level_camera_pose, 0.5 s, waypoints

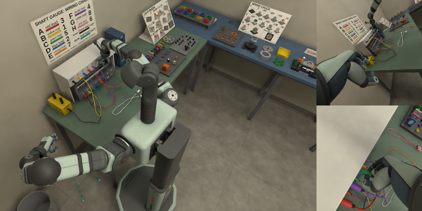R -337 1026 1141, -63 71 -31, 46 67 59, 2, tips 14 28 90, 15 48 91, 6 38 53, -8 36 47. L -435 1003 503, 20 91 36, 15 34 -93, 14, tips 14 -21 90, 14 -58 91, 6 -37 62, -8 -34 55. Base. Camera 2106, 7 79 62, 100 -8 0
R416756535437571469546567559002t500500500i500500500m500500500r500500500 L391751376520591536515534407014t500500500i500500500m500500500r500500500 B500500500

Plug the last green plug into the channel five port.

R413756536437571469545567559000t504517491i504483488 L391751376521591536515534407013i500499500m500501500
